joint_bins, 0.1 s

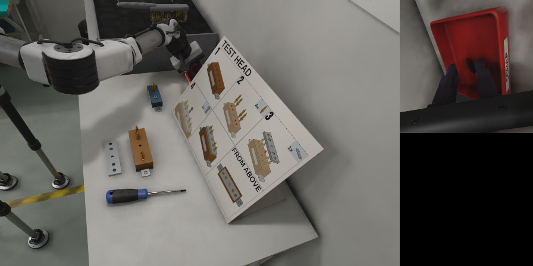R joints 30 96 -100 96 64 -57 -29, 878 190 36, 57 16 -81, -77 -23 -59, 26. Torso joints 616. Camera 764 -583 617, 13 63 -77, 99 -5 13

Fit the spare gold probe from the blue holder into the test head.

128 128 128 128 128 128 128 61 128
